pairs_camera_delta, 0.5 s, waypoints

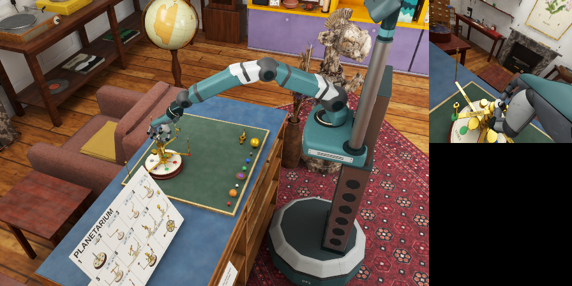R -245 -8 1646, -4 90 44, -96 -16 23, 10, tips 18 29 106, 18 64 108, 7 45 63. Base. Camera 1241, -4 -75 -66

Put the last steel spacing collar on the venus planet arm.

position x=+1 y=+11 z=+9 rotation rx=+0.1 ry=+0.0 rz=+0.1 grip=-10 thumb thumb_x=+0 thumb_y=+2 thumb_z=-1 index index_x=+0 index_y=-5 index_z=-2 middle middle_x=+0 middle_y=+0 middle_z=+0 | base forward=+0 left=+0 turn_left=+0.0
